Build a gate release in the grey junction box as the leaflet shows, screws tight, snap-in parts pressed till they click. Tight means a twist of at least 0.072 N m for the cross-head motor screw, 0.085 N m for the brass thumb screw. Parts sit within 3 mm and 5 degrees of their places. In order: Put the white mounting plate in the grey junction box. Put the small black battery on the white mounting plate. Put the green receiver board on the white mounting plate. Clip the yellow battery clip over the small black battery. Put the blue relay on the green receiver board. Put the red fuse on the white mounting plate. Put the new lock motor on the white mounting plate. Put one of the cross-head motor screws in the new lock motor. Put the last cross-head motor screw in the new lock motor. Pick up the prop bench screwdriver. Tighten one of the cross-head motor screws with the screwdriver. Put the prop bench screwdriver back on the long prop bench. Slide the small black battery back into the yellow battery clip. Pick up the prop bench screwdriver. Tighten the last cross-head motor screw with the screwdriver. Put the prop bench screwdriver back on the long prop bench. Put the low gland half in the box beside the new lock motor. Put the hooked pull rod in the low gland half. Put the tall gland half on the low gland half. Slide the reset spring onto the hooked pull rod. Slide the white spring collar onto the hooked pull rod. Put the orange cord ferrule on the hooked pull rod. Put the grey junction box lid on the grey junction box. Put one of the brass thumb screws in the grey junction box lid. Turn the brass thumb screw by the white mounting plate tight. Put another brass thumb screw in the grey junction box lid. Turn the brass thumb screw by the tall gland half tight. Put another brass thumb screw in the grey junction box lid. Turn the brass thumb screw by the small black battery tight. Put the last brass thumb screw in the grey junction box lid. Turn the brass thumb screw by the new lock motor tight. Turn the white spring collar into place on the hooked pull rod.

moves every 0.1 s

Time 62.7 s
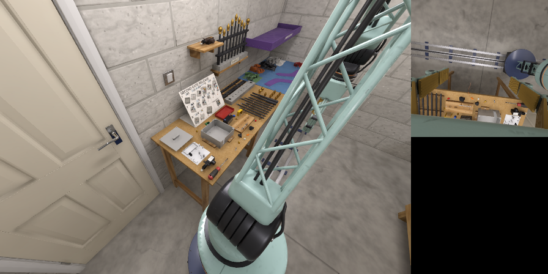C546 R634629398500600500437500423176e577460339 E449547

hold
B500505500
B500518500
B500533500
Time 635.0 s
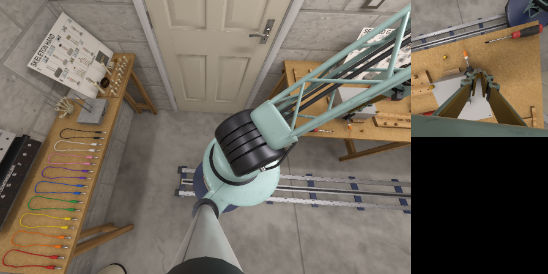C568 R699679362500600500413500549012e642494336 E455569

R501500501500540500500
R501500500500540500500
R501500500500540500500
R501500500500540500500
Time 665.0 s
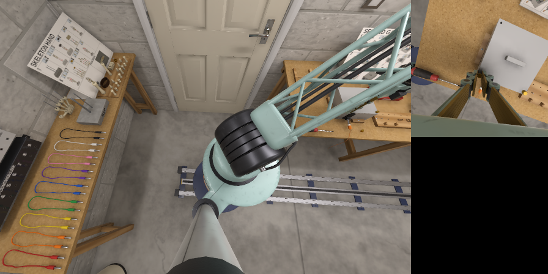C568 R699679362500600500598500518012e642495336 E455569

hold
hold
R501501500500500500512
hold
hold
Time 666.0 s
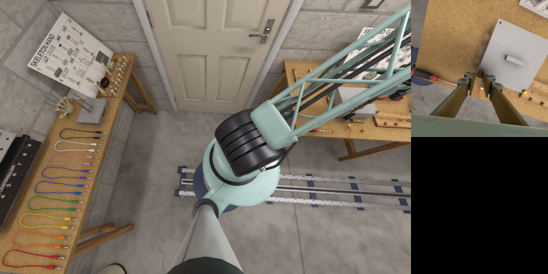C568 R699679362500600500598500518024e641494336 E455569

R501483499503501499514
R502480498509504498500
R503484495512506497500
R504491493511505497500
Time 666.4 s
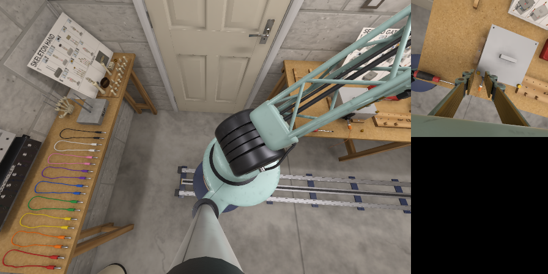C568 R700672361503600508599496513033e638487329 E455569

R504496494510504497500
R504497494509505498500
R504496493509505498500
R504497493509504498500
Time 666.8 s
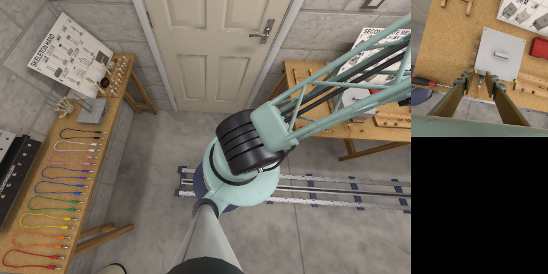C568 R702669358509597522599490504038e639485321 E455569

R505497492509504497500
R505498492509504497500
R505498491509504498500
R506499490509504498500
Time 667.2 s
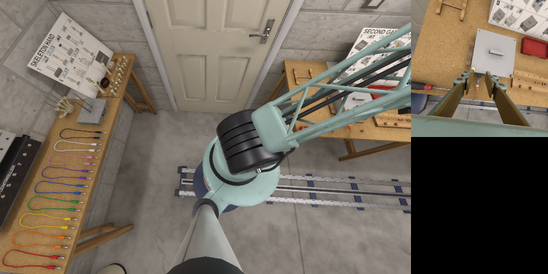C568 R704669355514593533599486496038e640484313 E455569

R506499490509504497500
R506498491509504497500
R507499489510505497500
R509501485513507496500
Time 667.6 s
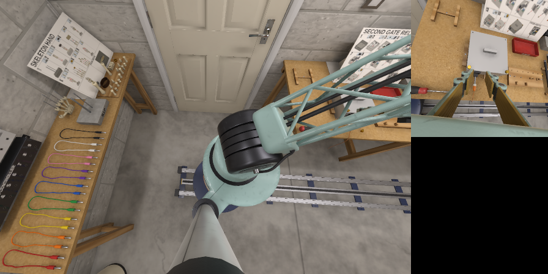C568 R706668351520588543598483489038e644485305 E455569

R511502482515508496500
R514503479517508495500
R516506476521510493500
R519511473525512492500
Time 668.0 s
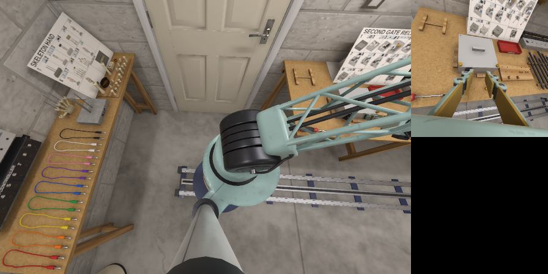C568 R712669341534573560594481470038e653494289 E455569

R519514475525512492500
R517516480523511492500
R514519487522511493500
R512521492521510493500
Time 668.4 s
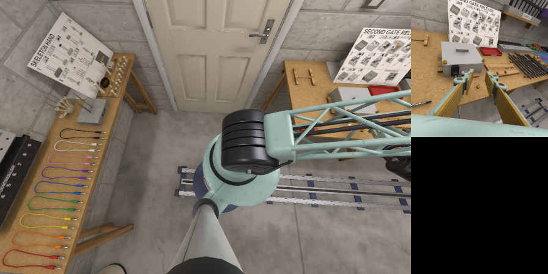C568 R720676332551547572585485449038e669519272 E455569

R510522497519509493500
R508523501518509493500
R506526506518509494500
R505527509517509494500
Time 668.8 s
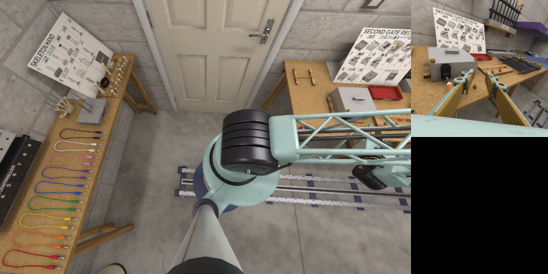C568 R724686332564524573576493436038e680548269 E455569

R503523510514507495500
R501517510511505496500
R499509507507503497500
R498504504503502499500
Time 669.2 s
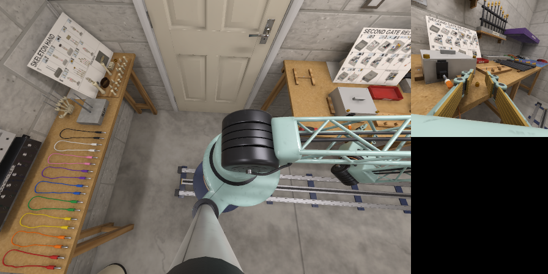C568 R725693335570509571571499430038e686569274 E455569

R499501501
hold
hold
hold
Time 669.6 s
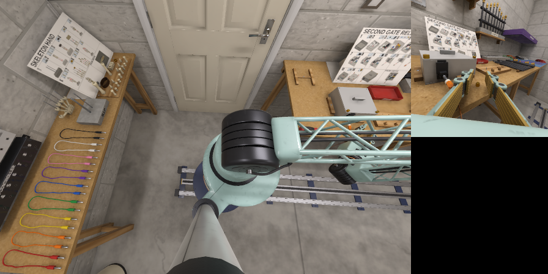C568 R725693335571509570570500429038e686570275 E455569

R500505501500500500491
R500510501
R500512501
R500510500
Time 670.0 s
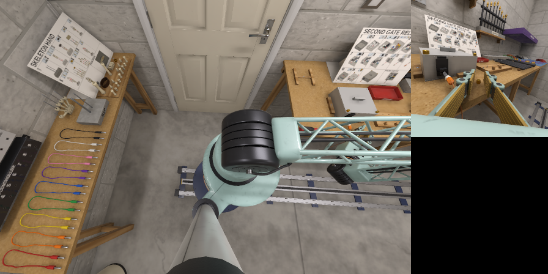C568 R725697336571509570570500429029e687573275 E455569

R500507500
hold
hold
hold
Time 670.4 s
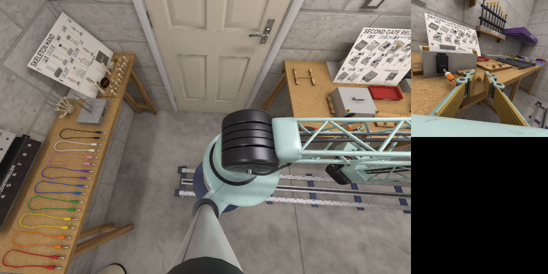C568 R725699336571509570570500429029e687575275 E455569

R500500500500500500471
hold
hold
hold
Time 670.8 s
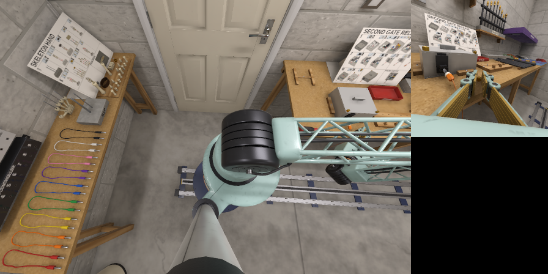C568 R725699336571509570570500429013e687575275 E455569

hold
hold
hold
hold
R500491501499498499500
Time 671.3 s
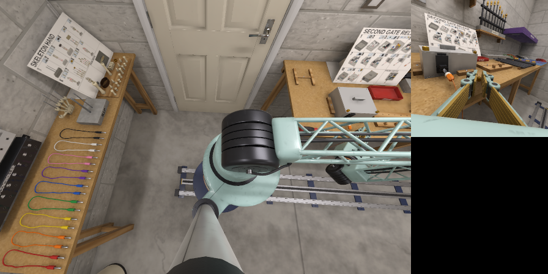C568 R725698336571509570571500429012e687575275 E455569

R500481501498496497500
R500477503495490492500
R501478505493485487500
R502480506492482484500
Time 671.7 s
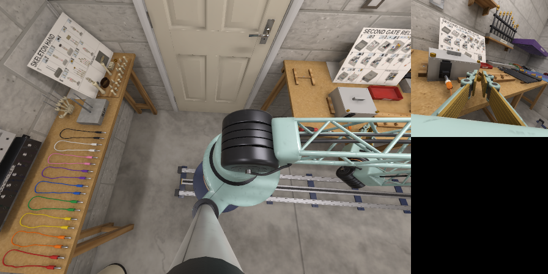C568 R726689338560505579579483441012e685567271 E455569

R502480506492481483500
R502481507492482483500
R502482508492483482500
R502483509493483482500
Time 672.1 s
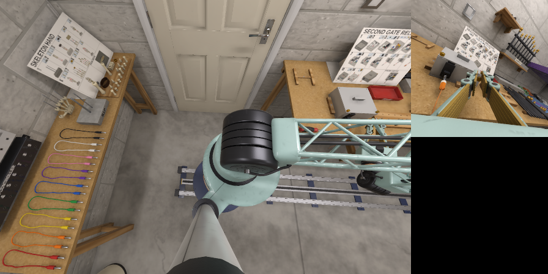C568 R726682340542503591583459463012e684561265 E455569

R503484510493483482500
R504485511494484482500
R504486512494485481500
R503487512495485481500
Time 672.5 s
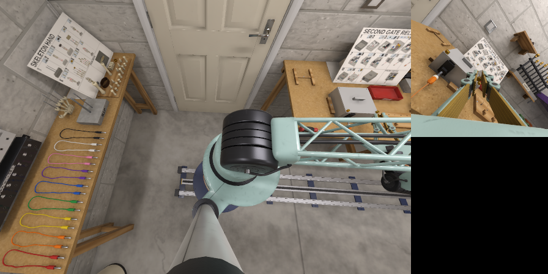C568 R728674346516504599572431491012e683558266 E455569

R503488513496485481500
R504488513496486481500
R504489514497486481500
R504490515497486481500
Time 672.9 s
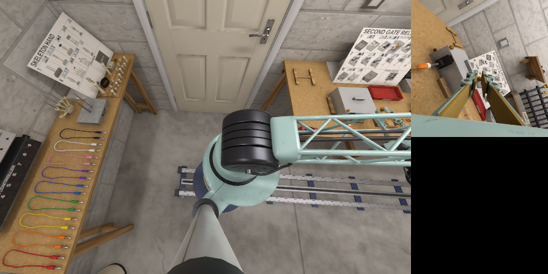C568 R730669352494508600549413510012e683556271 E455569

R505491515498486480500
R504492515498486480500
R504493515498486481500
R504493515499486481500
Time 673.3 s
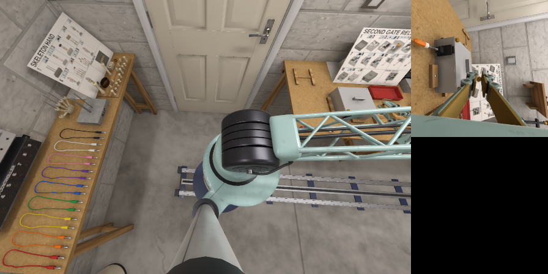C568 R731666357477515596521404520012e683556278 E455569

R504493516500486481500
R505495516500486481500
R505496516500486481500
R504496516501485481500
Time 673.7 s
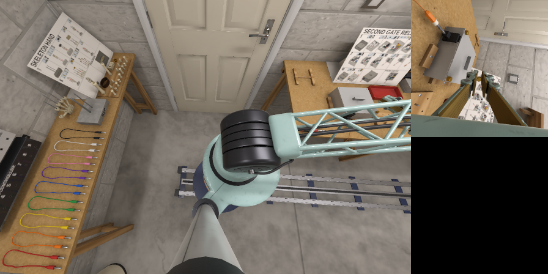C568 R733663365459526588483404521012e684558287 E455569

R504496516501485481500
R504497516501485481500
R504498516501485481500
R505498516501485482500
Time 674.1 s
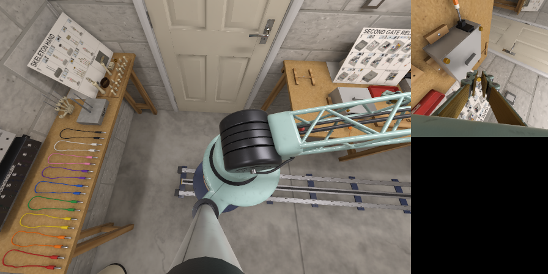C568 R735662371449537578456411513012e684560297 E455569

R505498515501484482500
R505499515502484482500
R504500515502485483500
R503500509501491490500
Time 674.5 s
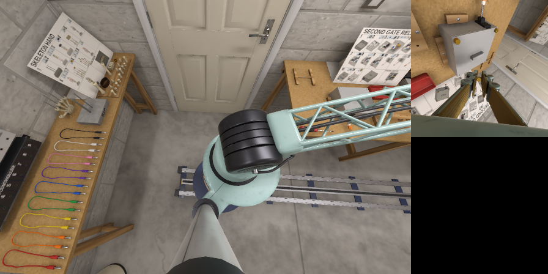C568 R737662378443551564431428496012e683563307 E455569

R501500503
hold
hold
hold
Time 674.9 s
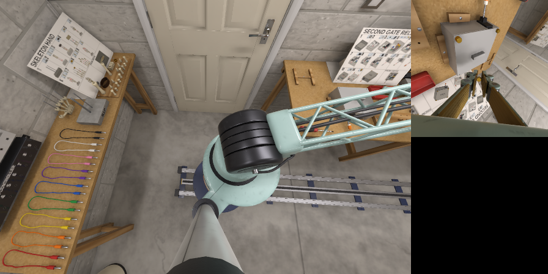C568 R738662378443551564431428495012e683563308 E455569

hold
R502500506501492492500
R504501512502484485500
R504502516501481483500
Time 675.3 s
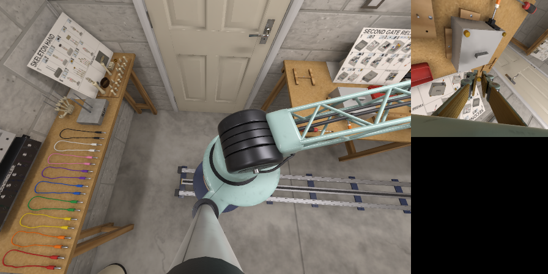C568 R739662381441558557423439483012e683564311 E455569

R504502515501482483500
R504502514502482483500
R504502513502482483500
R504503513501481483500
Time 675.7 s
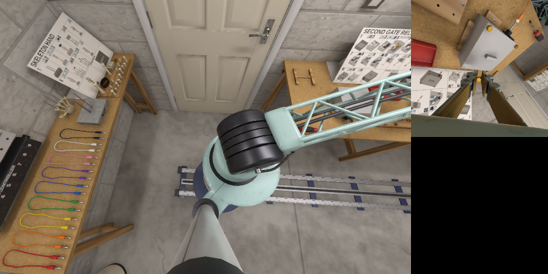C568 R740663387443570543419460458012e681565322 E455569

R504503513501481483500
R505503513501481483500
R504503511501481484500
R504504511500480484500
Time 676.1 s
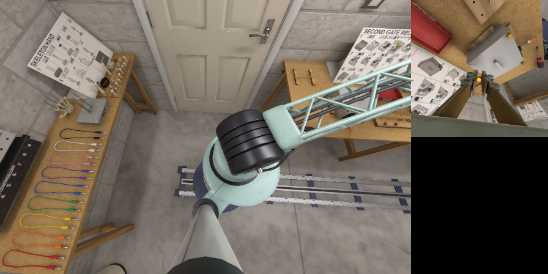C568 R742664392449581531425477437012e677562331 E455569

R504505511500480484500
R504505510499480484500
R504505509499480484500
R503505508499480484500
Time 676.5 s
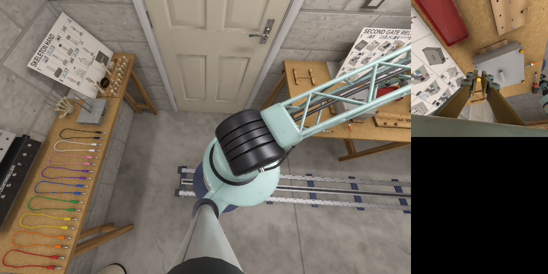C568 R744667396462591516448494415012e672554340 E455569

R503505507499480484500
R503506507498479484500
R502506507498479484500
R502506506497479485500
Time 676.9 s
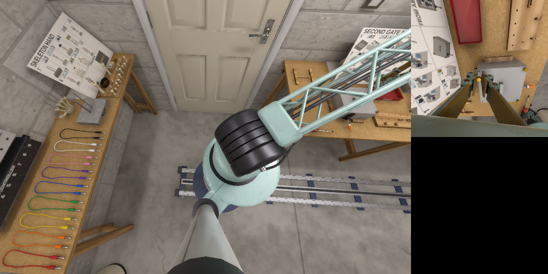C568 R745670399479598506477501403012e665543347 E455569

R502506503497481485500
R501510503497486489500
R500512501498493494500
R500509501
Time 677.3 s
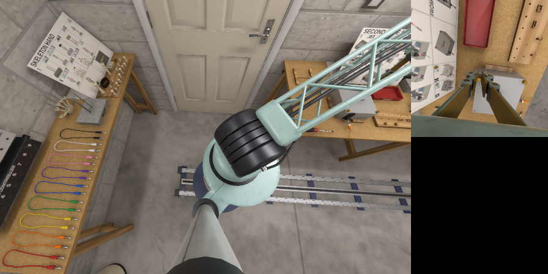C568 R745675400491600500494500400012e660535352 E455569

R500503500500499499500
hold
hold
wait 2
R499500499
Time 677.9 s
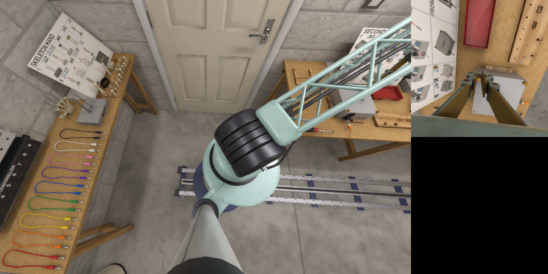C568 R746675400492600500495500400012e660535352 E455569

hold
hold
hold
hold
R500503499
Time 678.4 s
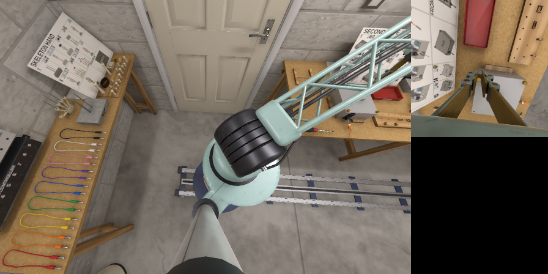C568 R745675400492600500495500400012e660535352 E455569

R500505499500500501500
R500506499
R500504500
hold
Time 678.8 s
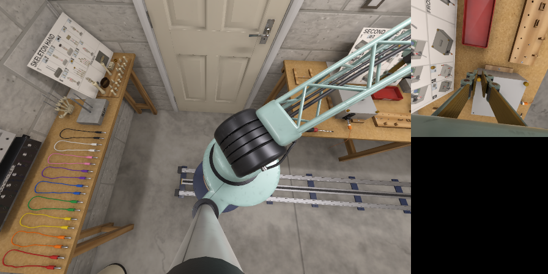C568 R745677400491600500495500400012e661537352 E455569

hold
R500500500
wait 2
R500502500
R500505500
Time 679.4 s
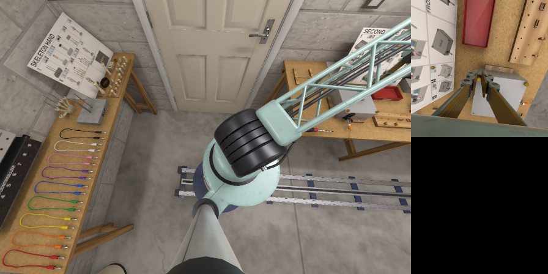C568 R745677400491600500495500400012e661537352 E455569

hold
R500502500
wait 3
R500500500500500500514
hold
hold
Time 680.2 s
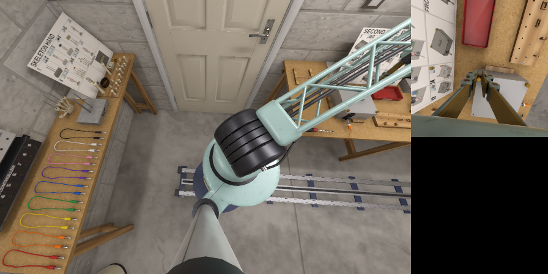C568 R745679400491600500495500400012e661538352 E455569

hold
hold
hold
R500499500
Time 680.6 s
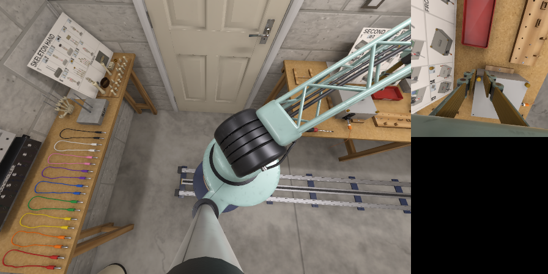C568 R745679400491600500495500400026e661538352 E455569

R500493500
R500486500500499499500
R498480500500494498500
R496479500500489497500
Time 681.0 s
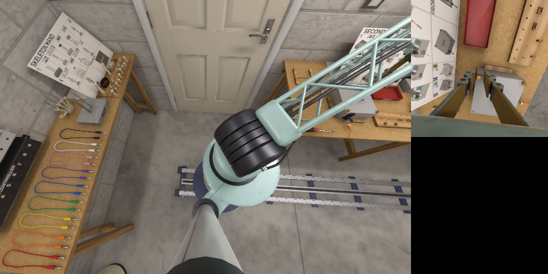C568 R745673400492600500499500400026e659533352 E455569

R493489500500483496500
R491500500500480495500
R494510501500484496500
R497511500500492497500
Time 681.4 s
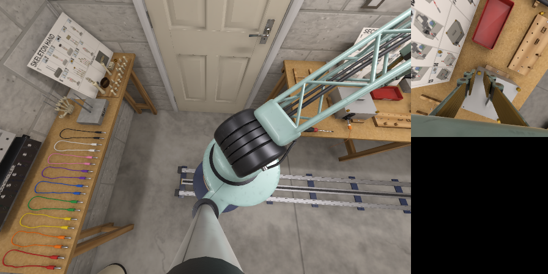C568 R742672400499600500524500403026e655525353 E455569

R499508500500497499500
hold
hold
hold
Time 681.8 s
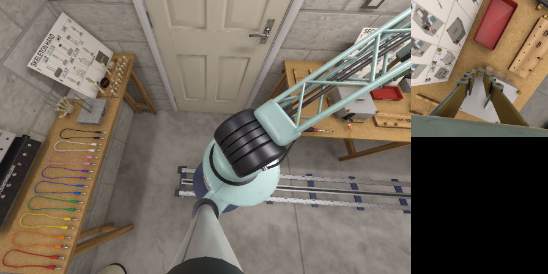C568 R742674400500600500527500404026e655525353 E455569

R500505500500500500497
R500510500
R500512500
R500509500
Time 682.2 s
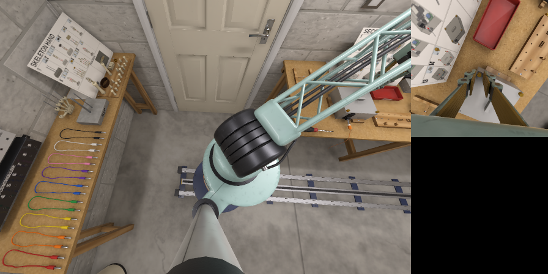C568 R742678400500600500527500404023e655527353 E455569

R500504500
R500502500
hold
R500500500500500500477
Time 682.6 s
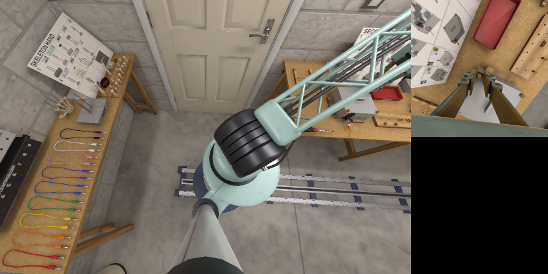C568 R742679400500600500527500404023e656528354 E455569

hold
hold
hold
hold
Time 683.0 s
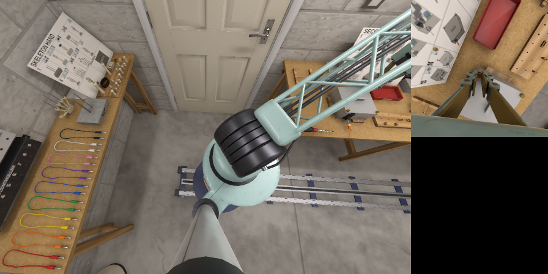C568 R742679400500600500527500404012e656528354 E455569

hold
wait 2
R500500500500517500500
R500500500500535500500
R500500500500541500500
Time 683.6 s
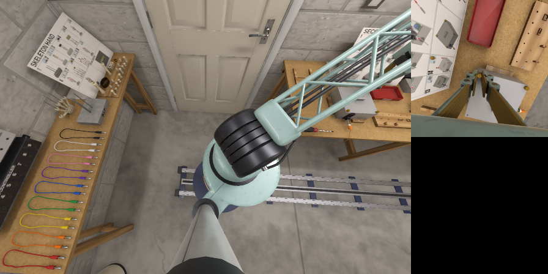C568 R742679400500600500500500400012e656528354 E455569

R500500500500540500500
R500500500500540500500
R500500500500540500500
R500500500500540500500
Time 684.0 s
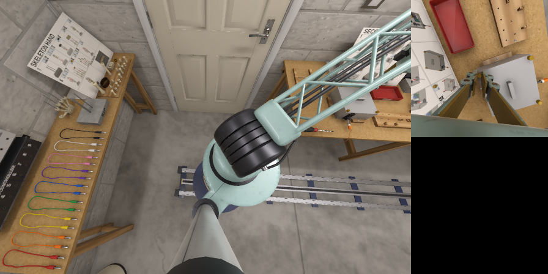C568 R742679400500600500442500418012e656528354 E455569

R500500499500540500500
R500500499500540500500
R499500499500540500500
R499500500500540500500
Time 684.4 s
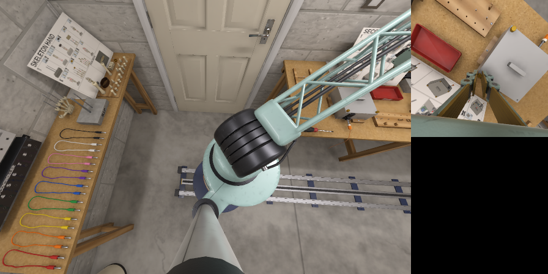C568 R742679400500600500406500467012e656528353 E455569

R499500500500540500500
R500500500500540500500
R500500499500540500500
R499500499500540500500
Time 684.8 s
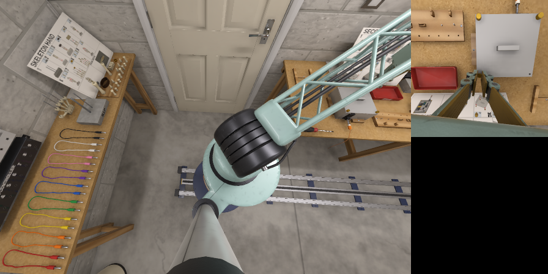C568 R742679400500600500404500528012e656528353 E455569

R499500500500540500500
R499500500500540500500
R499500500500540500500
R499500500500541500500
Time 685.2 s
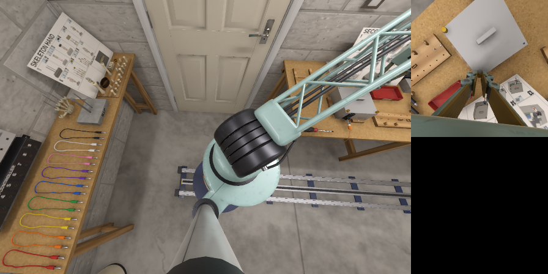C568 R742679400500600500438500579012e656528353 E455569

R499500500500541500500
R499500500500540500500
R499500500500540500500
R499500500500540500500
